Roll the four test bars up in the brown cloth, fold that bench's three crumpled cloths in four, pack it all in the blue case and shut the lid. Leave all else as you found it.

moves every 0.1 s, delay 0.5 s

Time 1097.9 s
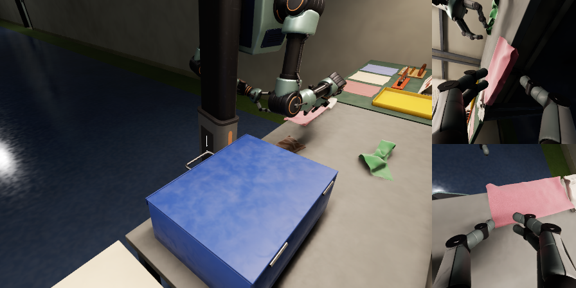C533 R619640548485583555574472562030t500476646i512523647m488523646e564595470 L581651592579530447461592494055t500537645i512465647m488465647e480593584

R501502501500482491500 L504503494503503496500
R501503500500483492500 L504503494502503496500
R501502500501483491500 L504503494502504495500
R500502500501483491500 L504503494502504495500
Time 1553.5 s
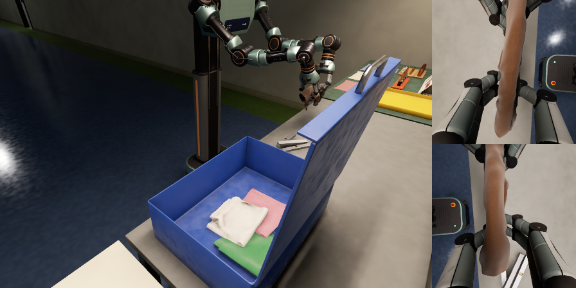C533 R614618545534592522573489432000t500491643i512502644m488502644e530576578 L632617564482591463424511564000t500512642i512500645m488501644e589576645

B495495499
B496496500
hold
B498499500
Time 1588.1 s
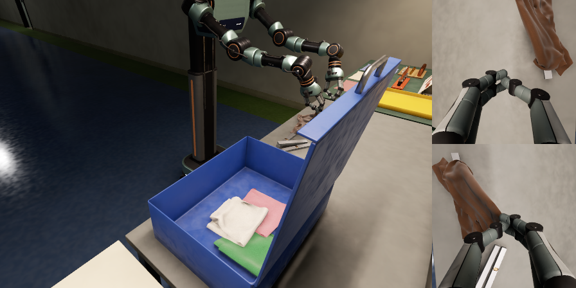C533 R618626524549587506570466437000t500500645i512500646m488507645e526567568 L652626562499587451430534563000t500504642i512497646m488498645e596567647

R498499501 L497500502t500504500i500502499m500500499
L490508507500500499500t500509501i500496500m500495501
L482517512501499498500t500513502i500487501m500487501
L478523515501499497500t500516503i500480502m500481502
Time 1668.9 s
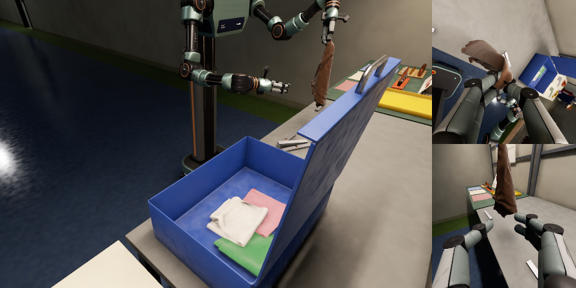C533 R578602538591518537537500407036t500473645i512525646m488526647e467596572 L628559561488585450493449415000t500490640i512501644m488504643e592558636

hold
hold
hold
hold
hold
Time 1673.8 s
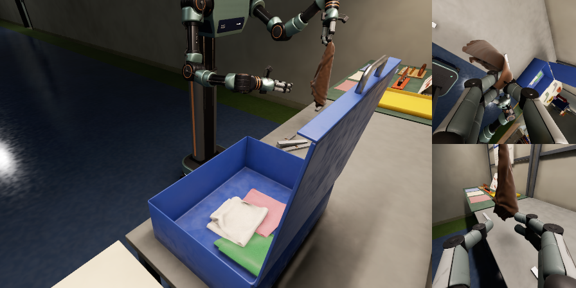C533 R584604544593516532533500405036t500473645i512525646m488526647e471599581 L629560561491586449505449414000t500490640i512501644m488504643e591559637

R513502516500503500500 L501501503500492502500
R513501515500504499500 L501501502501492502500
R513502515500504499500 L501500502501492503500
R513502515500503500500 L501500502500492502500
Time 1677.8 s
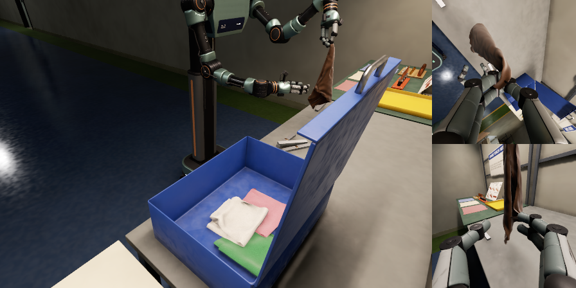C533 R610611559596502528528501404046t500468645i512531646m488531647e494599594 L631561563499586448538453420000t500490640i512501644m488504643e589562637

R509498504
R509498504
R509498504
R509499504
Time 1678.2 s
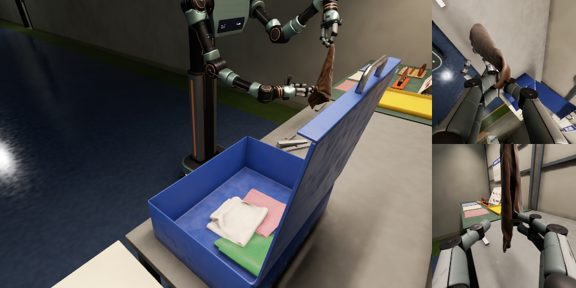C533 R616612559595497531531500405046t500468645i512531646m488531647e500596590 L631561563499586448538453420000t500490640i512501644m488504643e589562637

R509499504
R508498504
hold
R501499502
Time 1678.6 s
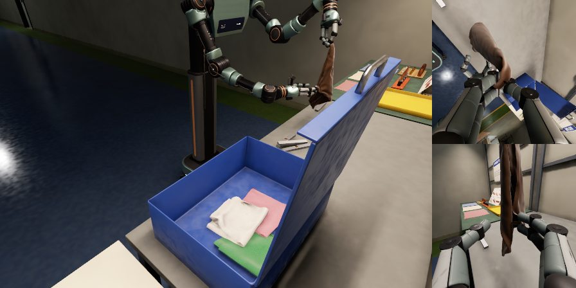C533 R620612560595496531531500405046t500468645i512531646m488531647e503594590 L631561563499586448538453420000t500490640i512501644m488504643e589562637

R499499501
hold
hold
hold
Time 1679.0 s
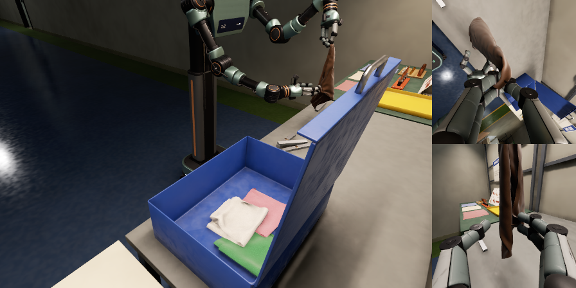C533 R624612561595496531531500405046t500468645i512531646m488531647e506593589 L631561563498586448538453420000t500490640i512501644m488504643e589562637

R498499500
hold
R499499500
hold
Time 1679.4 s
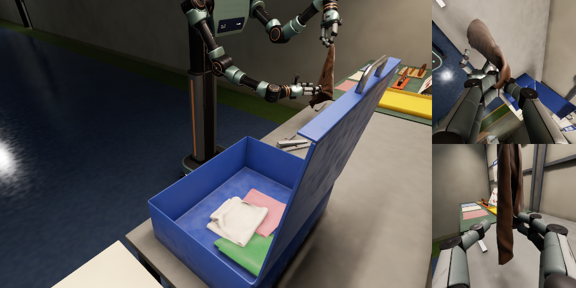C533 R624612561595496531531500405046t500468645i512531646m488531647e506593589 L631561563498586448538453420000t500490640i512501644m488504643e589562637

hold
hold
hold
hold
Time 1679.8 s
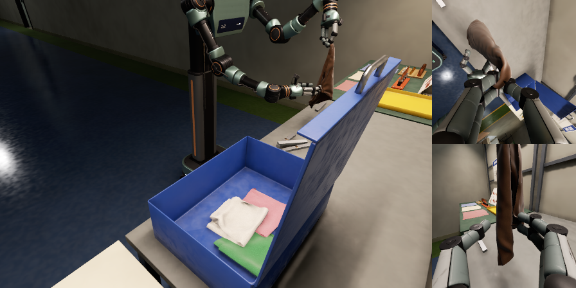C533 R624612561595496531531500405046t500468645i512531646m488531647e506593589 L631561563498586448538453420000t500490640i512501644m488504643e589562637

hold
hold
hold
R498503501
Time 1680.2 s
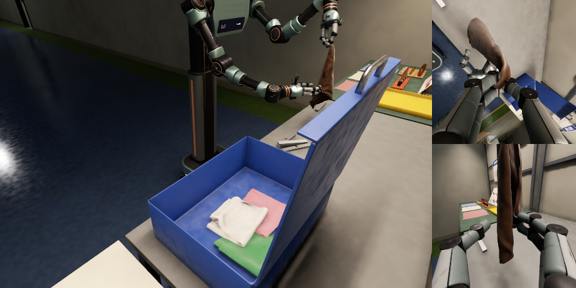C533 R624612561595496531531500405046t500468645i512531646m488531647e506593589 L631561563498586448538453420000t500490640i512501644m488504643e589562637

R498507502
R498508502
R498508502
R498508502
R498509502
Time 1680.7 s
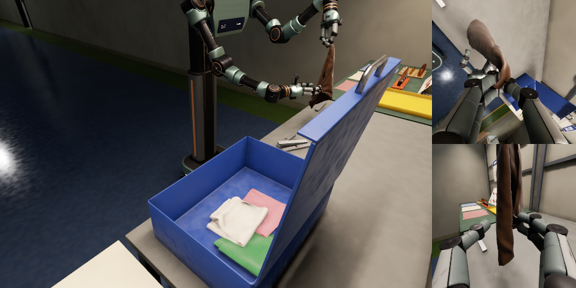C533 R624612561595496531531500405046t500468645i512531646m488531647e506593589 L631561563498586448538453420000t500490640i512501644m488504643e589562637

R499508502
R498508502
R498508502
R498509502
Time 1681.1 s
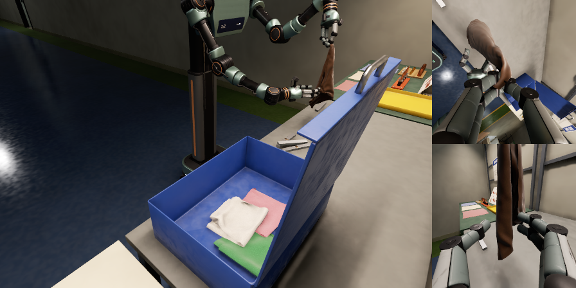C533 R623616561595496531531500405046t500468645i512531646m488531647e507592588 L631561563498586448538453420000t500490640i512501644m488504643e589562637

R498508502
R498508502
R498508502
R498508502
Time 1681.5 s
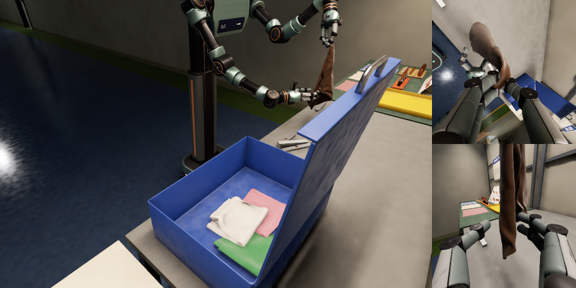C533 R623620562595496531531500405046t500468645i512531646m488531647e507591587 L631561563498586448538453420000t500490640i512501644m488504643e589562637

R498509503
R498508503
hold
R498500501
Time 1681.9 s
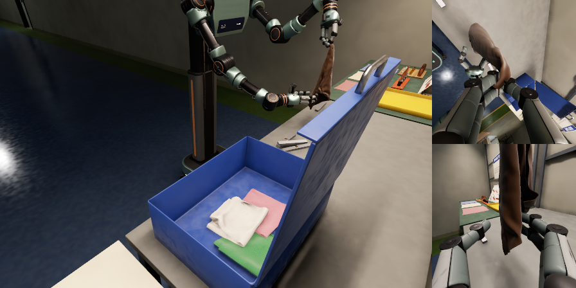C533 R623624562595496531531500405046t500468645i512531646m488531647e509590585 L631561563499586448538453420000t500490640i512501644m488504643e589562637

hold
hold
hold
hold
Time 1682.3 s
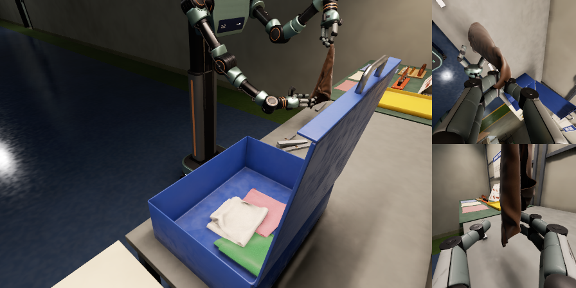C533 R622628563595496531531500405046t500468645i512531646m488531647e510589584 L631561563499586448538453420000t500490640i512501644m488504643e589562637

hold
R499498502
hold
hold
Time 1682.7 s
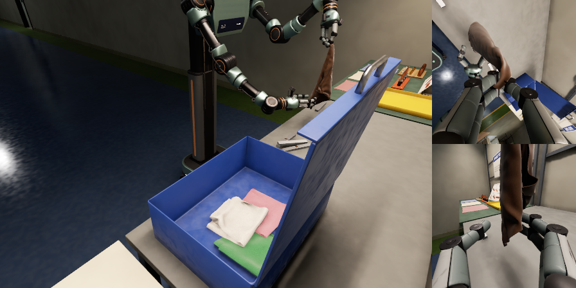C533 R622628563595496531531500405046t500468645i512531646m488531647e510589584 L631561563498586448538453420000t500490640i512501644m488504643e589562637

R499498501
hold
hold
hold
hold
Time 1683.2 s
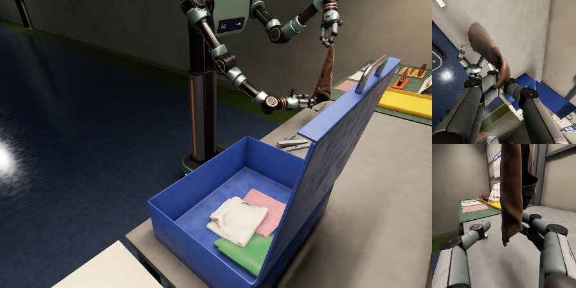C533 R622628563595496531531500405046t500468645i512531646m488531647e510589584 L631561563498586448538453420000t500490640i512501644m488504643e589562637

hold
hold
hold
hold
R493497500t500504500i500495500m500495500 L499499501500503498500
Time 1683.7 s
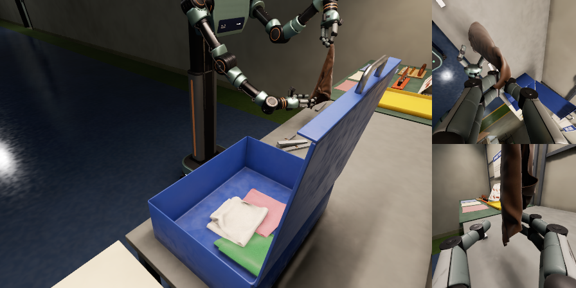C533 R622628563595496531531500405046t500468645i512531646m488531647e510589584 L631561563498586448538453420000t500490640i512501644m488504643e589562637

R486497498499500501500t500510500i500490500 L499499501500505496500
R483497497i500494500m500495500 L498499501500507496500
R483496497500499501500t500504500i500495500m500495500 L498499501500507496500
R483496497500499501500t500502500i500497500m500495500 L499499501500507495500
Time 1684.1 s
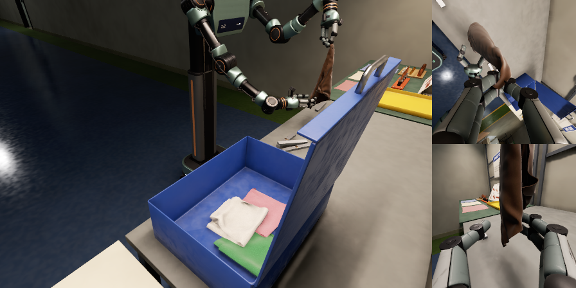C533 R622628563595496531531500405046t500468645i512531646m488531647e510589584 L631561563498586448538453420000t500490640i512501644m488504643e589562637

R485496497500499501500t500501500i500498500m500499500 L500499501499507495500
R488494497t500508498i500494499m500495499 L499499501499508496500
R490492497499500501500t500502500i500498500m500498500 L499499501500508496500
R493489498t500507498i500494498m500493498 L499499501500508495500
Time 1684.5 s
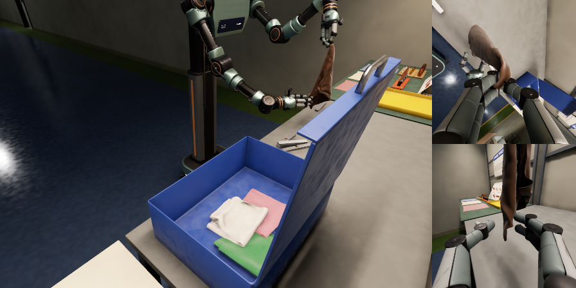C533 R616628562595498531531500405031t500477645i512524646m488525647e504593587 L631561563498586449528451417000t500490640i512501644m488504643e589562637

R496486497500500500500t500497501i500501500m500500501 L498499500500507495500
R497485497 L498499500500507495500
R497485497i500503501 L498499500500508495500
R497485497m500501500 L498498500500508495500
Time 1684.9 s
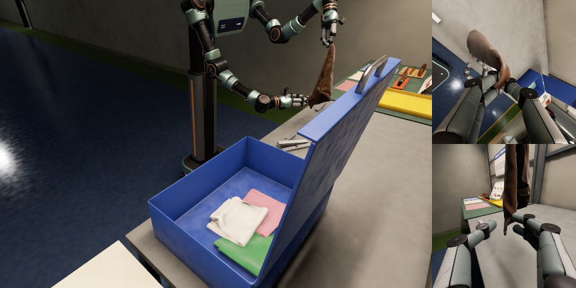C533 R611626560595500532532500405022t500481644i512520646m488521646e498596588 L631561563498586448516449415000t500490640i512501644m488504643e589562637

R498485496 L498498501500508496500
R498485496 L498499501499508496500
R497485497 L499499501499508495500
R497485497 L499499500500508495500
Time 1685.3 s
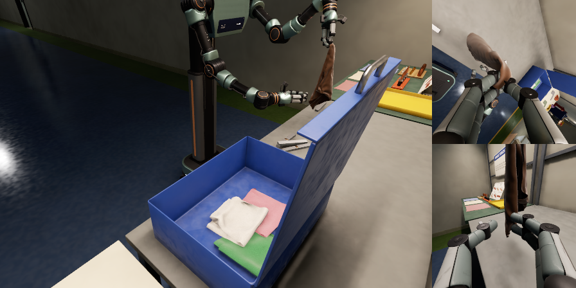C533 R610620559595500532532500405024t500479645i512520646m488521647e496597589 L631561562499586449503449414000t500490640i512501644m488504643e588562637

R497486497 L498499500500507495500
R498490499 L498499501500504497500
L499499501
hold
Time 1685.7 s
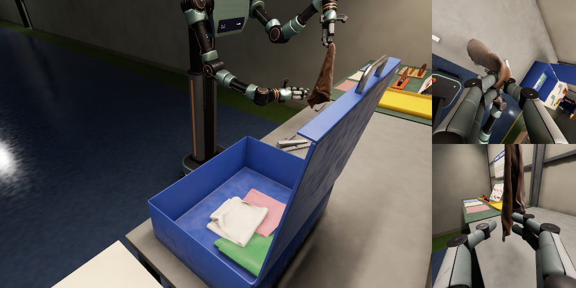C533 R609614557595500532532500405025t500479645i512521646m488521647e495597589 L630561562499585448489448415000t500490640i512501644m488504643e588562637

R500499501
hold
hold
hold
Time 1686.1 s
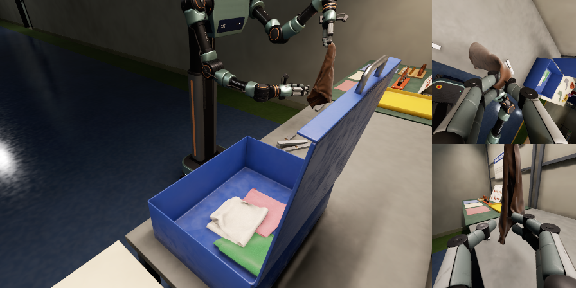C533 R609611556595500532532500405025t500479645i512521646m488521647e494598589 L630561562499586448482449416000t500490640i512501644m488504643e588562636

hold
R499499501
hold
hold
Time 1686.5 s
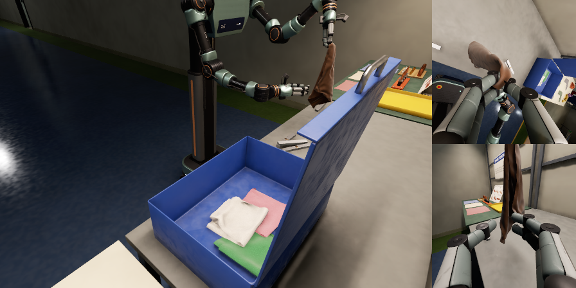C533 R609611556595500532532500405025t500479645i512521646m488521647e494598589 L630561562499586448482449416000t500490640i512501644m488504643e588562636

hold
hold
hold
hold
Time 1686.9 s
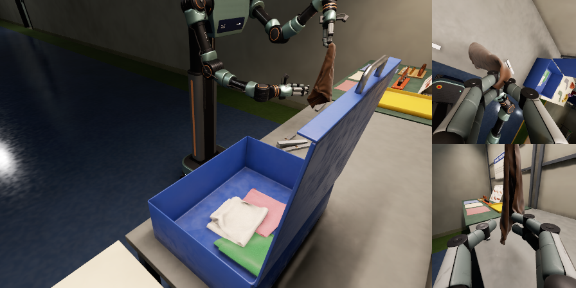C533 R609611556595500532532500405025t500479645i512521646m488521647e494598589 L630561562499586448482449416000t500490640i512501644m488504643e588562636

hold
hold
hold
hold
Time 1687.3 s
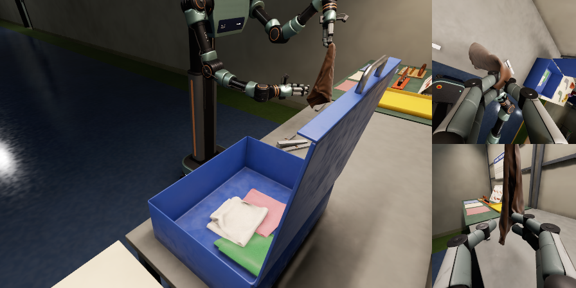C533 R609611556595500532532500405025t500479645i512521646m488521647e494598589 L630561562499586448482449416000t500490640i512501644m488504643e588562636

hold
hold
hold
hold
hold
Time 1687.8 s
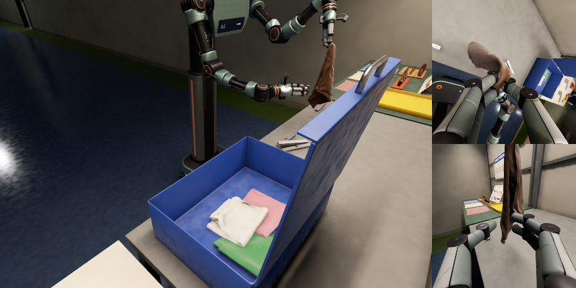C533 R609611556595500532532500405025t500479645i512521646m488521647e494598589 L630561562499586448482449416000t500490640i512501644m488504643e588562636

hold
hold
hold
hold
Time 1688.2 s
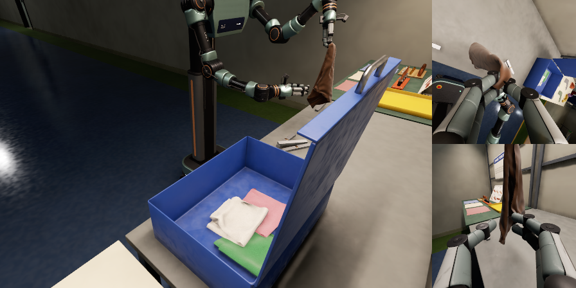C533 R609611556595500532532500405025t500479645i512521646m488521647e494598589 L630561562499586448482449416000t500490640i512502644m488504643e588562636

hold
hold
hold
hold
